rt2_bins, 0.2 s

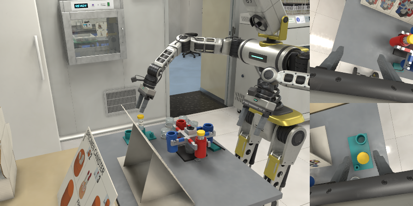R 610 -268 165, 42 -1 -91, -2 -100 0, 54. L 363 262 232, 42 2 -91, 6 -100 1, 80. Base. Camera 1055 1025 722, -35 -86 -36, -92 39 -3

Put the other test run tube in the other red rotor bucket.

0 128 128 128 128 128 128 130 128 128 128 128 128 128 69 128 128 128
